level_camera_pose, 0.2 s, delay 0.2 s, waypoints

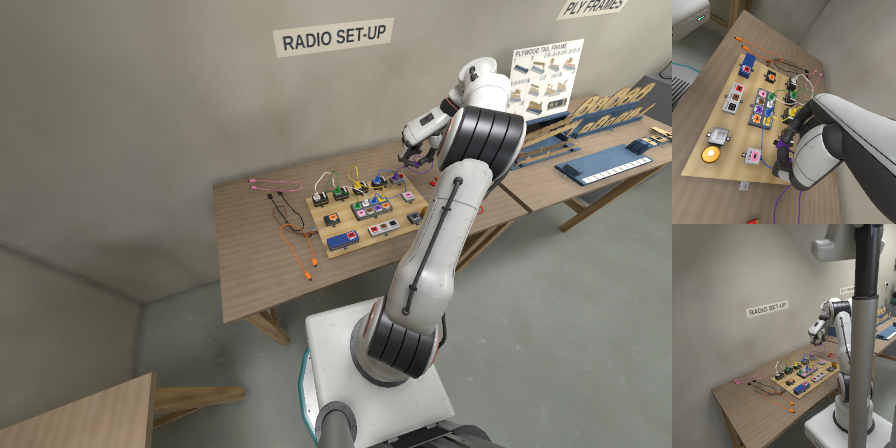R 292 541 655, 14 99 1, -99 14 -5, 0, tips 25 51 154, 26 81 156, 9 64 89, -15 61 79, -31 59 72. Base. Camera 715, 0 81 58, 100 0 0
R573635414514599501401514495000t500500500i500500500m500500500r500500500l500500500 B500500500

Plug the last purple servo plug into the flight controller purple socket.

R575648409512599491403510476000t501508497i501493497r500501500l501499501 B500501500
